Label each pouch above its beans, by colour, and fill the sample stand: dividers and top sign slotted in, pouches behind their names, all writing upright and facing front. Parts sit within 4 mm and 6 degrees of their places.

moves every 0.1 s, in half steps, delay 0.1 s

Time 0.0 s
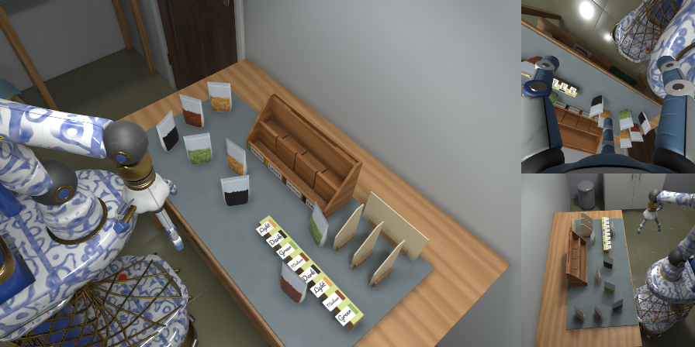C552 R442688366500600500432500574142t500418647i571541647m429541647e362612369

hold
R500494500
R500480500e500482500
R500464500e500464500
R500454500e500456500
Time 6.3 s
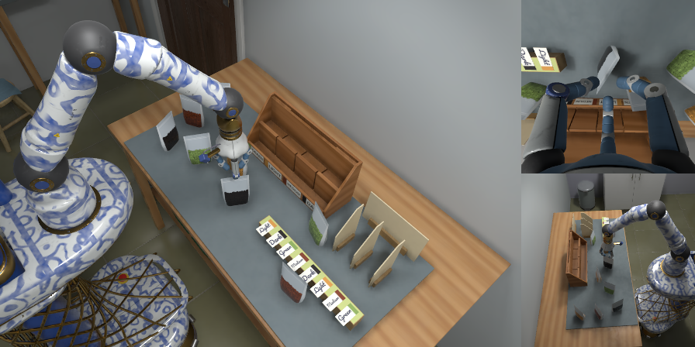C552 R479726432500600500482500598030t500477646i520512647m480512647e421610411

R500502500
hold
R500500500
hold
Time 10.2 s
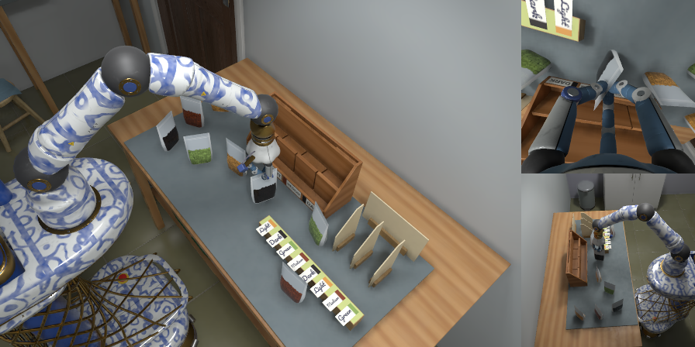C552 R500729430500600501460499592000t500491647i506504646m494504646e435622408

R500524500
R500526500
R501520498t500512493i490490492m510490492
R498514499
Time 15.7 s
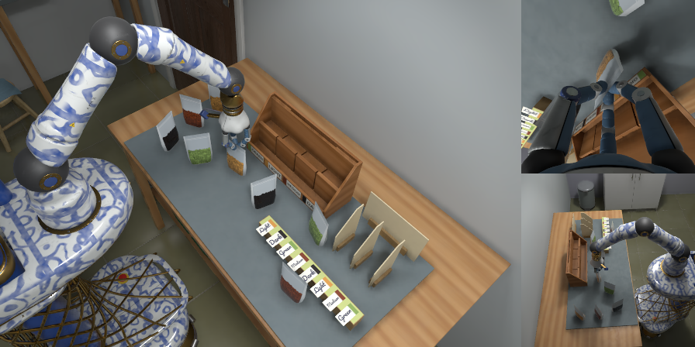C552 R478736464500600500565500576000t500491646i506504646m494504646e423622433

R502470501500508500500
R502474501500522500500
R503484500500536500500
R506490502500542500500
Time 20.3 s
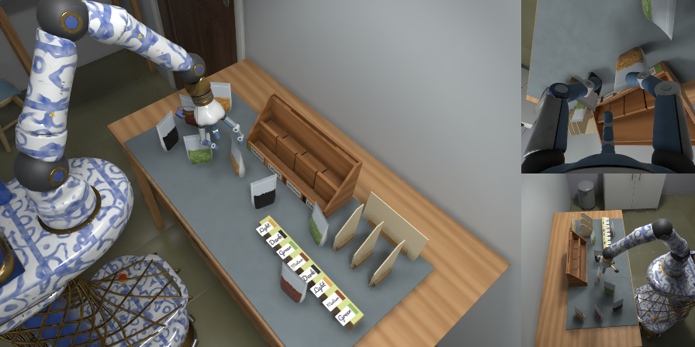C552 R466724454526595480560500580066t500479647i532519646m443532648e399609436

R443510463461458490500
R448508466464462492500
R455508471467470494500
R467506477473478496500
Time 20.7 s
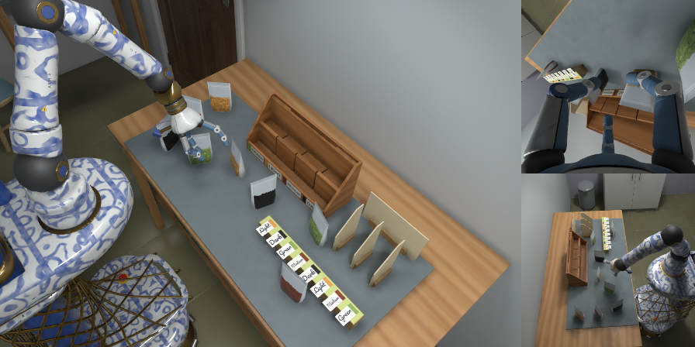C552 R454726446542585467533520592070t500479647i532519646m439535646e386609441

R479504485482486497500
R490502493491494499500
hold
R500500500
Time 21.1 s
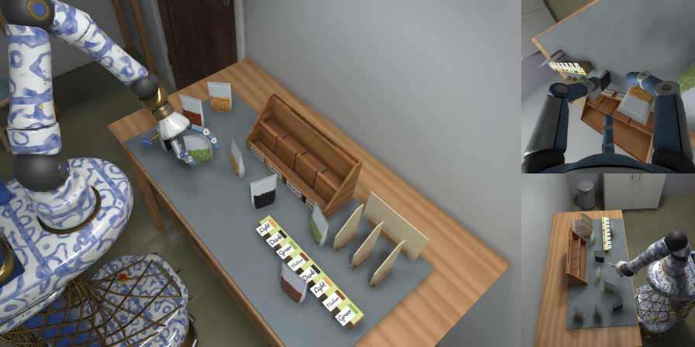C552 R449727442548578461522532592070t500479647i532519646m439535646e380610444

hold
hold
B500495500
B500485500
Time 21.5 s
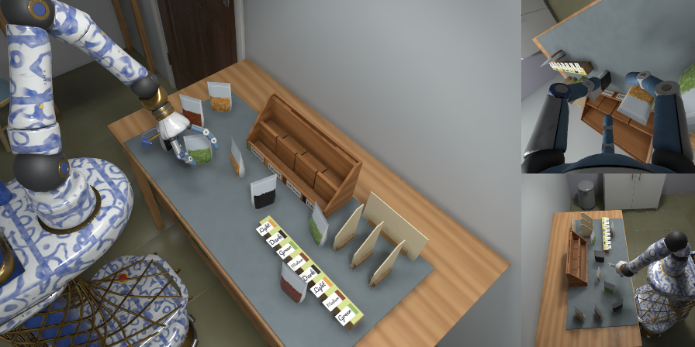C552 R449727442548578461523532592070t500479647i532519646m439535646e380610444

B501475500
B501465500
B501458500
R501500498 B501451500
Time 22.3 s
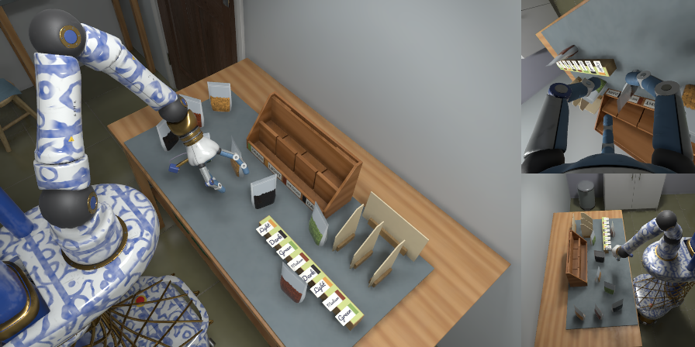C552 R476727413548578461523532592070t500479647i532519646m439535646e407610415

B501446500
B501451500
B501457500
B500466500
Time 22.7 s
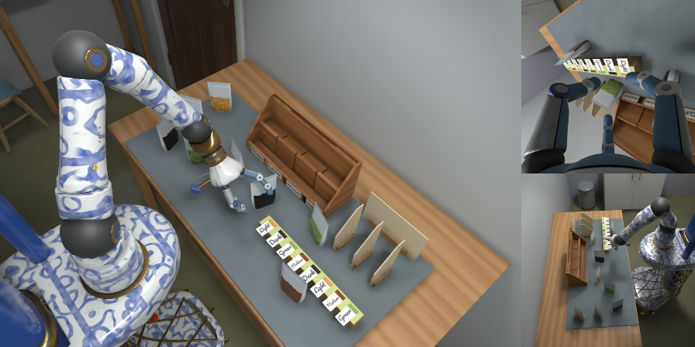C552 R491727398548578461523532592070t500479647i532519646m439535646e422610400

B500475500
B500485500
hold
hold
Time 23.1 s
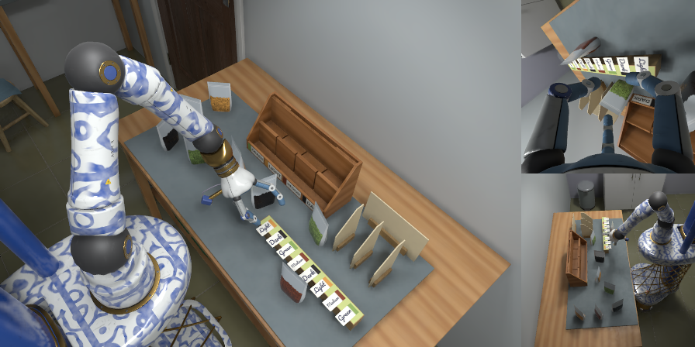C552 R496727392548579461523532592070t500479647i532519646m439535646e427610394

hold
hold
R500516503491492499500
R499534509480484498500
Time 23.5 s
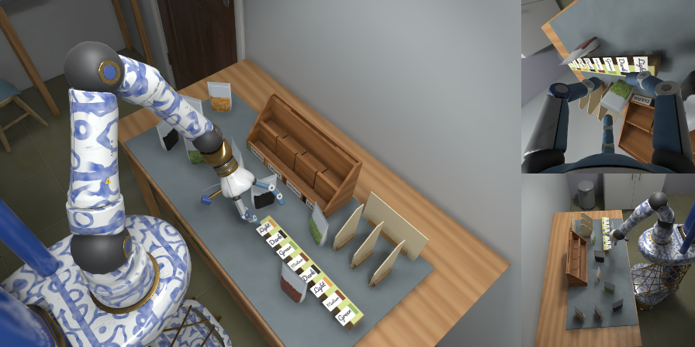C552 R496728393549577460521534592070t500479647i532519646m439535646e426612396

R500552514468476497500
R500564514460470499500
R500570517457468499500
R501564516458472500500
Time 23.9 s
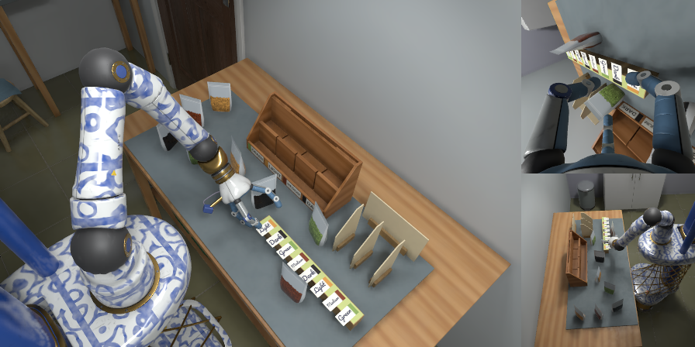C552 R496739395558566452506556583070t500479647i532519646m439535646e424624409

R502548511467480502500
R503532509478486500500
R502516504490494500500
R502506501497498500500
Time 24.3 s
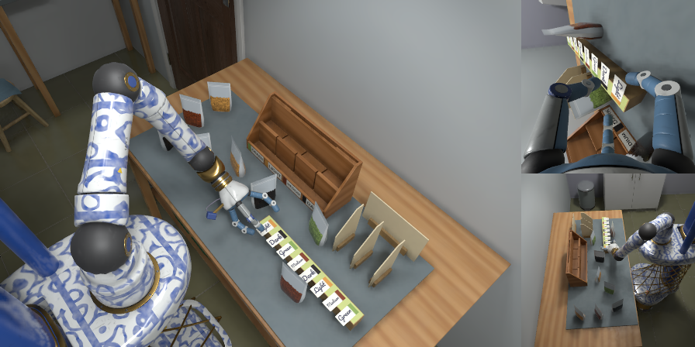C552 R497748397565555447495573569070t500479647i532519646m439535646e422641421

hold
R500498500
hold
hold
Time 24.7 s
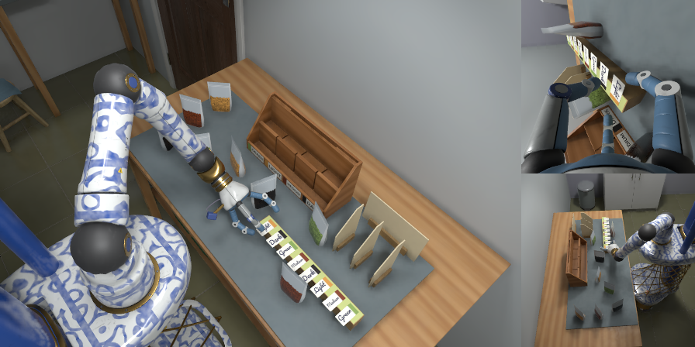C552 R497748397565555447495573569070t500479647i532519646m439535646e422641421

hold
R501510498
R502518497
R502520497
R502516497
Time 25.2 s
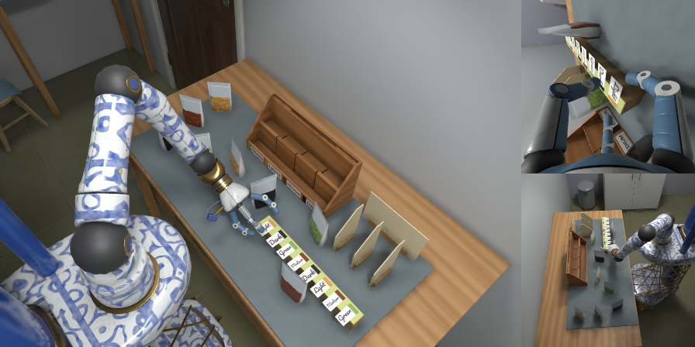C552 R497751397565554447495573569070t500479647i532519646m439535646e422643422

hold
R500502500
hold
hold
Rt500509500i491495500
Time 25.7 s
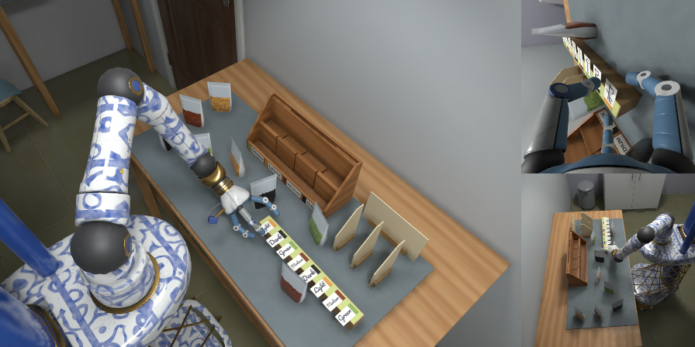C552 R497753397565555447495573569070t500479647i532519646m439535646e422645423

Rt500509501i494496502
Rt500510500i494496502
Rt500507500i494496502
Ri494496501
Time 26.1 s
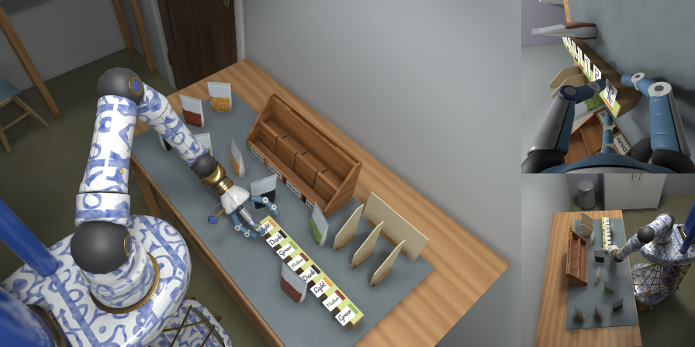C552 R497753397565555447495573569057t500489647i525514648m439535646e422645423

Ri493496501
Ri493496501
Ri492496500
Ri490495498
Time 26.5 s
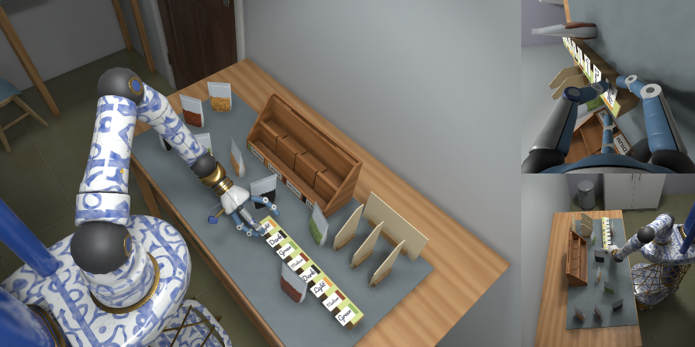C552 R497753397565555447495573569050t500492647i518510650m439535646e422645423

Ri489494497
hold
hold
R501498498i496498498
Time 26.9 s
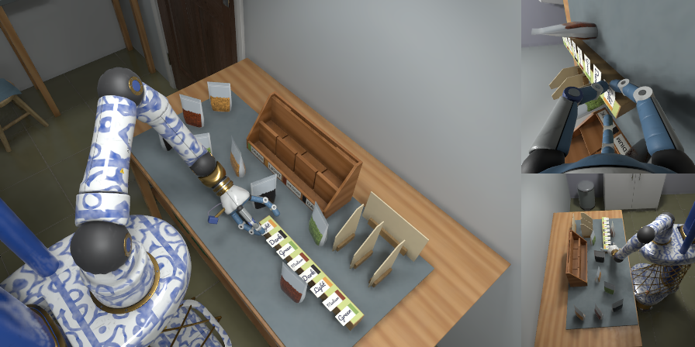C552 R497753397565555447495573569043t500492647i509505648m439535646e422645423

R501494498t500501499i495497497
R500488500i493496496
R500484500t500501498i493495496
R500476500i493495496
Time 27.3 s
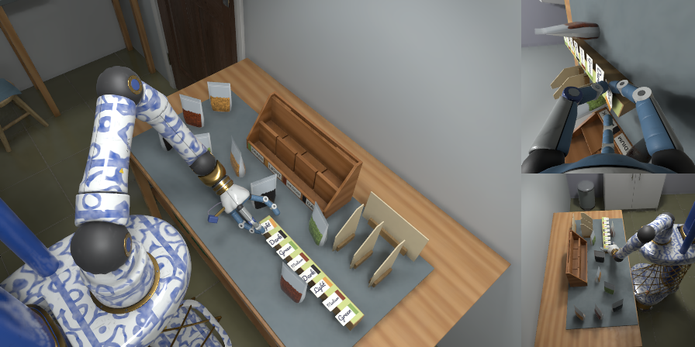C552 R498750397565555447495572569041t500492646i506504646m439535646e422643422

R500470500i495496497
R500478500
hold
hold
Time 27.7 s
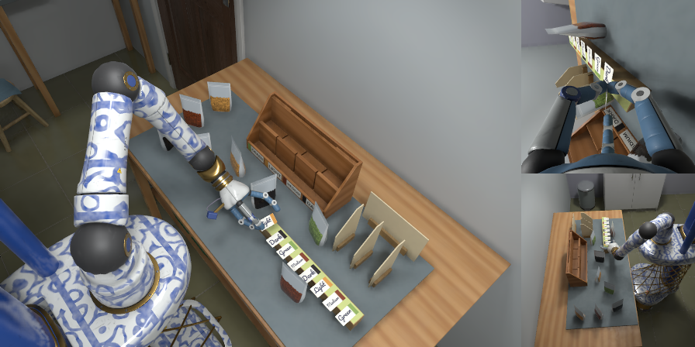C552 R498746397565555447495572569041t500491646i505503646m439535646e422639420

hold
R501492498t500501500i501501500
R501482498t500500501i499500500
R500474500t500499500i501500500m499501500
R499472502t500498500i501500500m498501500
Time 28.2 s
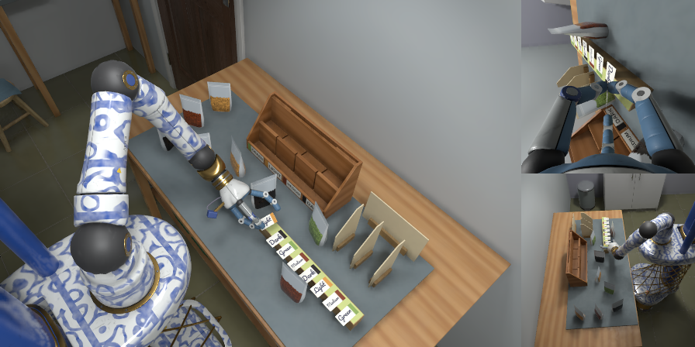C552 R498744397565555447495572569042t500491646i506504646m439535646e422638419

R496476502502502501500t500497499i502501499m497502500
R494480505506504502500t500496500i503502500m497502500
R488482511506508502500t500486500i513508500m493504500
R482480519506510502500t500478501i526515500m493504500
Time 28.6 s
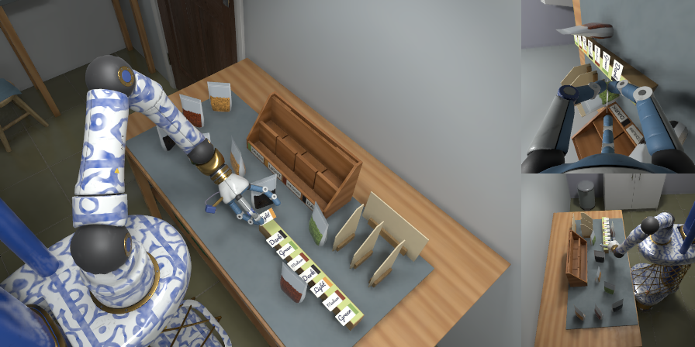C552 R497739397564556447495571570047t500488646i507504645m436537646e422632416

R477480526509510501500t500474501i534520499
R472480529510512502500t500472501i542524495
R468478536512514501500t500474500i541524492
R467476540512514501500t500481499i534519490
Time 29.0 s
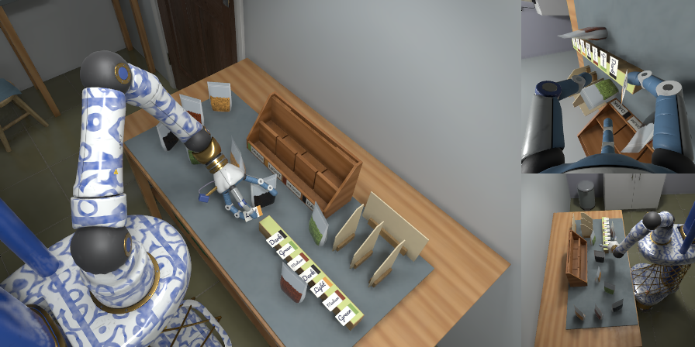C552 R491734404558561446501565576103t500456647i546526644m429541646e422625411

R466476542513516499500t500489499i522513492
R466474542514518500500i510506497
R469476544516520499500i503502501
R472478547516522499500i498499503
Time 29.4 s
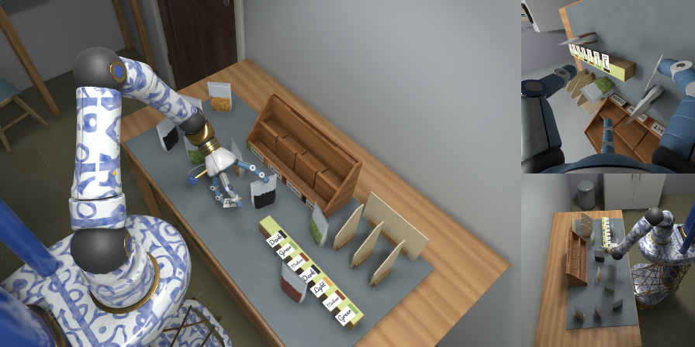C552 R484730412552566446510558581130t500442647i568540639m429541646e421622408

R473480549516522499500i493496504
R477480550514522498500t500501500i489494505
R482482553514522498500i488493505
R484484555514522498500i488493504
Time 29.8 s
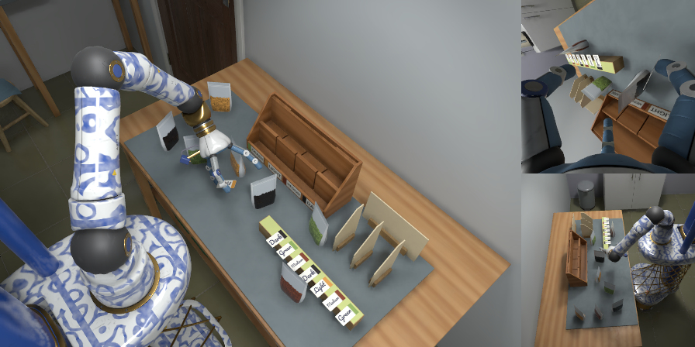C552 R477725424543572446526547584126t500441646i563537643m429541646e422622408

R484484555513522499500i489493503
R485484556513522499500i491494502
R487484554511522498500i493496502
R487486550509522497500
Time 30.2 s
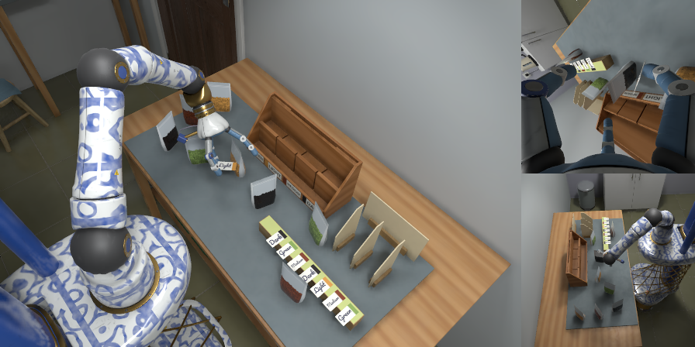C552 R474722435536576446539540583117t500442646i552530646m429541646e423625410

R489488544508518499500
R491490538508516499500t500499500
R491492530506514499500i501500500
R494492523504510498500m502499500
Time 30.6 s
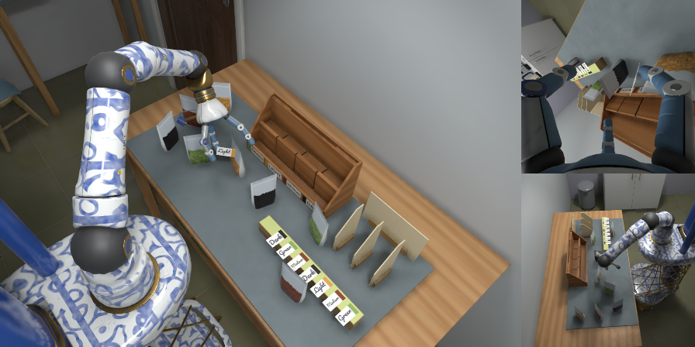C552 R471719445529579447552534579114t500442646i548528648m429541646e424629413

R496494517503508500500i502501499m503498500
R498496510503504500500i502502499m504498500
R499500504503502500500i502502499m503498500
R499500502i502502499m503498500
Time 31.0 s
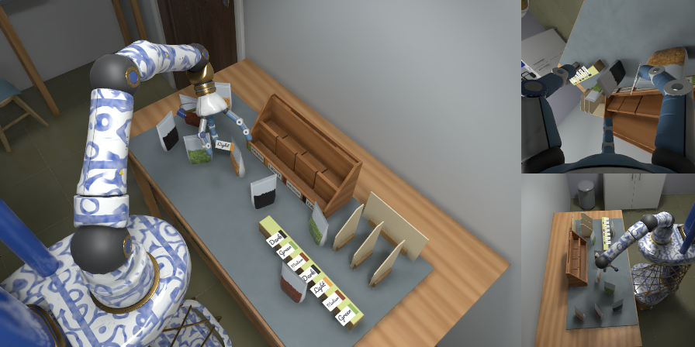C552 R470718449527580447557531576113t500441647i549529647m433539646e425631415

Ri502501500m504498500
Rm504498500
Rm504498500
Rm504498500
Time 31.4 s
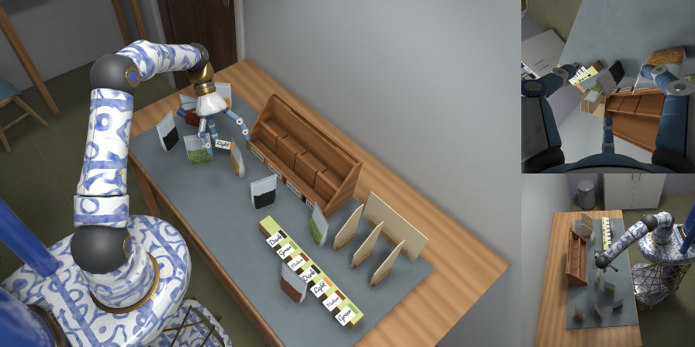C552 R470718449527581447557531576111t500441647i552530647m437536647e425631415

Rm504498500
Rm504498500
Rm504498500
Rm504497500
Rm504497500
Ri500499499m504497500
Rm504498500
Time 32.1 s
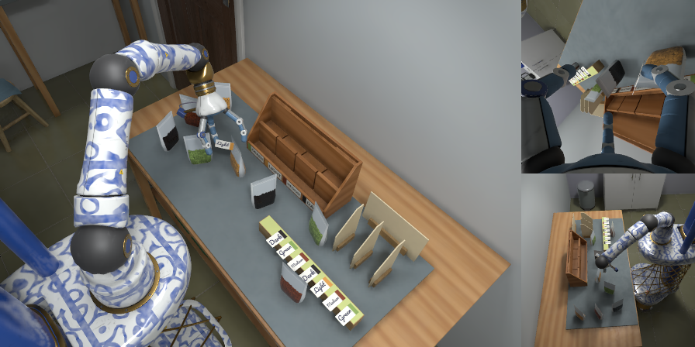C552 R470718449527581447557531576105t500441647i552530647m446531646e425631415

R500510497501504498500i499499499m503498500
R499528494505510496500
R499544494508510496500
R500554497i500500501
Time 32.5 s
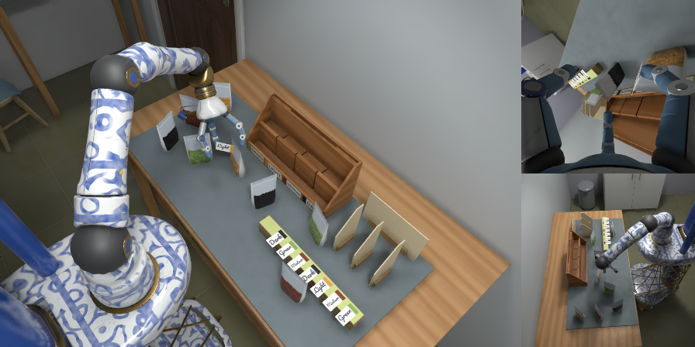C552 R469724448525582448562527574102t500441647i551529646m448530646e425632416

R500552500503502500500
R503544502i500501501
R507530505
R510514510
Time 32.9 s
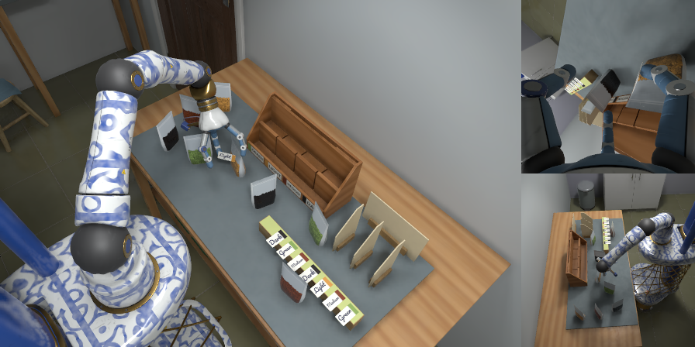C552 R470733449525582449563526573102t500441646i551530647m448529646e426637419

R510506514
R509502516
R507502517
R507502517
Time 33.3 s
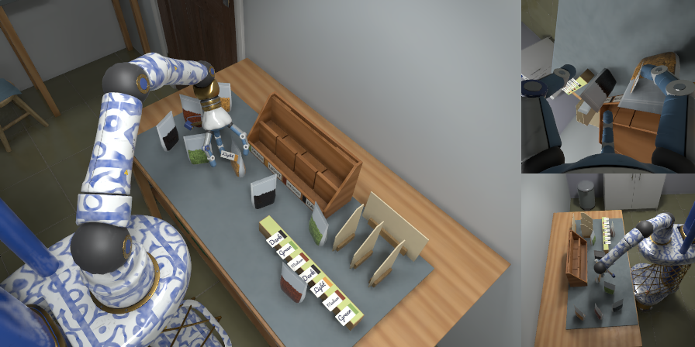C552 R472734452525582449563526573102t500441646i551530647m448529646e427641420

R510502514
R514502512
R513502509
R513502506
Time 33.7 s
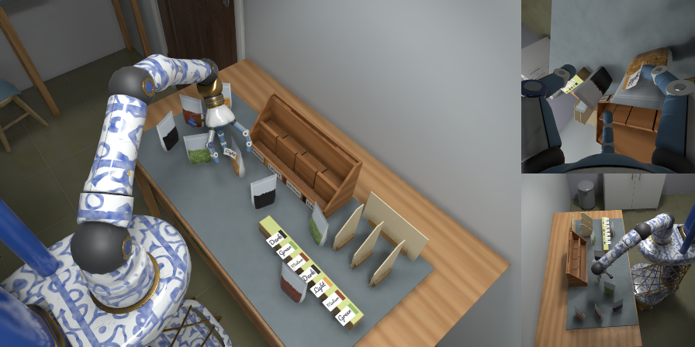C552 R474735455525582449563526573102t500441646i551530647m448529646e429644422

R510502507
R508502506
R507500505i500499500
hold
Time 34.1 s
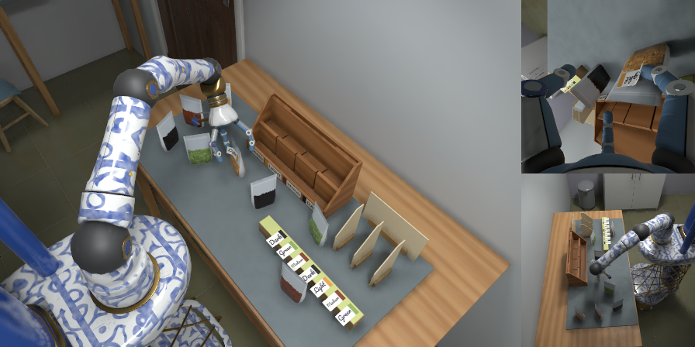C552 R476735456525582449562526573102t500441646i551530647m448529646e431646422

R503500500500494500500
R504502501503488500500
R505502503504480501500
R507500505506472502500e481476492
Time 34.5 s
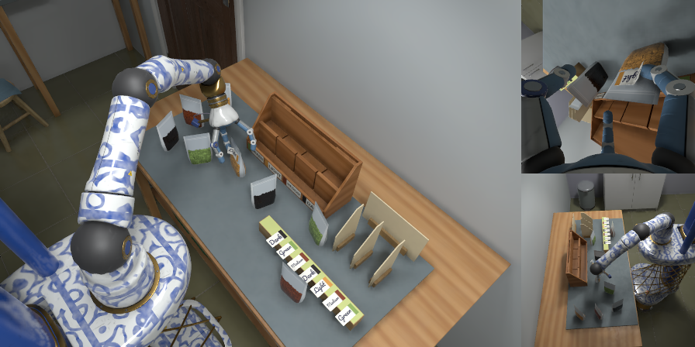C552 R477735457529583453556525579102t500441646i551529647m448529646e430644421

R509500504506468502500
R511500505506466502500i500501499
R510502507505466503500
R509502509505466503500
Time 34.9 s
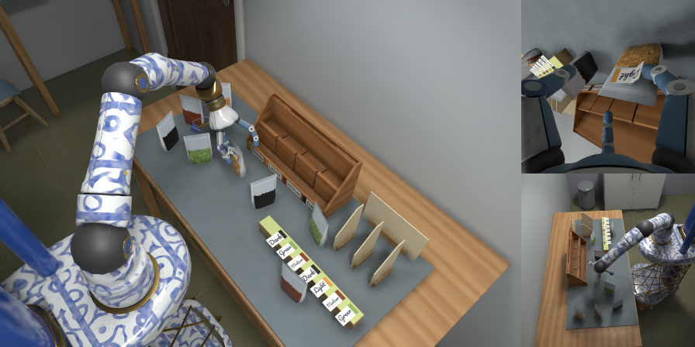C552 R480736458538586465534523591102t500441646i551529646m448529646e427638419

R510502510508466503500
R510502510508466503500i501500500
R508500510506466502500i501500501
R508500510506466502500
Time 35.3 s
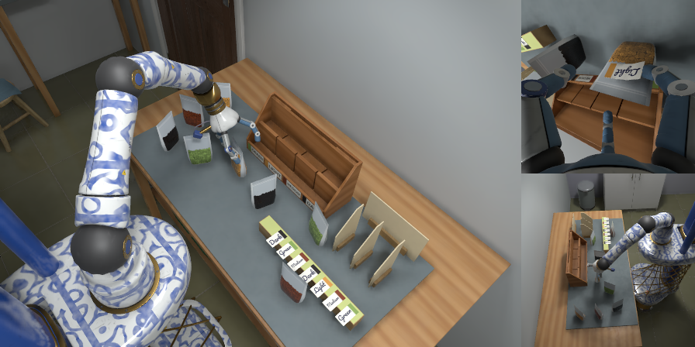C552 R482737461543588478512519597102t500441646i551530646m448529646e427634416

R506502509506466502500
R508502510508468503500
R506502512508468503500
R506502512506466502500
